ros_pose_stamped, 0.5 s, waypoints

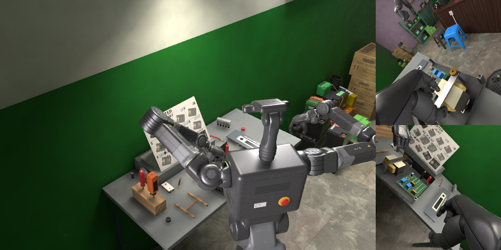R 372 -351 270, 0 0 -100, 71 71 0, 23, tips 15 21 124, 15 73 126, 7 43 74, -10 40 66, -21 40 59. L 340 91 157, 3 -1 -100, -18 98 -2, 22, tips 15 -21 124, 15 -73 125, 6 -43 74, -10 -40 66, -21 -39 59. Base. Camera -972 499 1375, 80 -16 -57, -20 -98 -1
right_pose: {position: {x: 0.3722, y: -0.3515, z: 0.2702}, orientation: {x: 0.382, y: 0.924, z: 0.000, w: 0.002}}
right_gripper: {position: 0.0225}
right_thumb: {thumb_x: 0.0149, thumb_y: 0.0208, thumb_z: 0.1243}
right_index: {index_x: 0.0153, index_y: 0.0731, index_z: 0.1255}
right_middle: {middle_x: 0.0065, middle_y: 0.0435, middle_z: 0.0741}
right_ring: {ring_x: -0.0096, ring_y: 0.0403, ring_z: 0.0663}
right_little: {little_x: -0.0213, little_y: 0.0395, little_z: 0.0591}
left_pose: {position: {x: 0.3400, y: 0.0906, z: 0.1568}, orientation: {x: -0.090, y: 0.996, z: -0.008, w: 0.013}}
left_gripper: {position: 0.0217}
left_thumb: {thumb_x: 0.0146, thumb_y: -0.0214, thumb_z: 0.1243}
left_index: {index_x: 0.0150, index_y: -0.0729, index_z: 0.1253}
left_middle: {middle_x: 0.0060, middle_y: -0.0432, middle_z: 0.0738}
left_ring: {ring_x: -0.0097, ring_y: -0.0404, ring_z: 0.0660}
left_little: {little_x: -0.0214, little_y: -0.0389, little_z: 0.0594}
base: {forward: 0.0000, left: 0.0000, turn_left: 0.000}

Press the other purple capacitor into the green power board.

right_pose: {position: {x: 0.3715, y: -0.3507, z: 0.2706}, orientation: {x: 0.382, y: 0.924, z: -0.001, w: 0.003}}
right_thumb: {thumb_x: 0.0147, thumb_y: 0.0212, thumb_z: 0.1240}
right_index: {index_x: 0.0148, index_y: 0.0727, index_z: 0.1255}
right_middle: {middle_x: 0.0065, middle_y: 0.0435, middle_z: 0.0742}
right_ring: {ring_x: -0.0096, ring_y: 0.0403, ring_z: 0.0659}
right_little: {little_x: -0.0207, little_y: 0.0393, little_z: 0.0585}
left_pose: {position: {x: 0.3384, y: 0.2557, z: 0.1756}, orientation: {x: -0.355, y: 0.934, z: -0.017, w: -0.022}}
left_gripper: {position: 0.0215}
left_thumb: {thumb_x: 0.0148, thumb_y: -0.0214, thumb_z: 0.1243}
left_index: {index_x: 0.0148, index_y: -0.0726, index_z: 0.1253}
left_middle: {middle_x: 0.0058, middle_y: -0.0437, middle_z: 0.0736}
left_ring: {ring_x: -0.0097, ring_y: -0.0406, ring_z: 0.0664}
left_little: {little_x: -0.0212, little_y: -0.0389, little_z: 0.0594}
base: {forward: -0.0001, left: 0.0000, turn_left: 0.000}
